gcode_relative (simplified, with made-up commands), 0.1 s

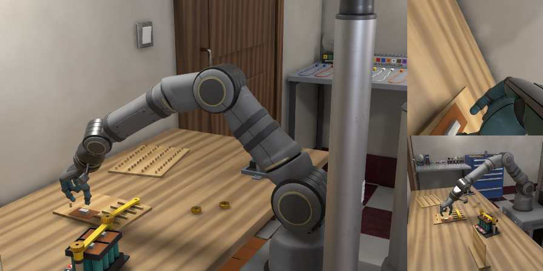R 623 38 49, 3 -26 -97, 99 11 0, 18, tips 13 18 104, 13 60 105, 5 36 62. Base. Camera -253 848 573, 51 -81 -30, -85 -53 -3

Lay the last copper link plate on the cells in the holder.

G91 G1 X0.0 Y0.0 Z0.0 A0.0 B0.0 C0.0 S17.9
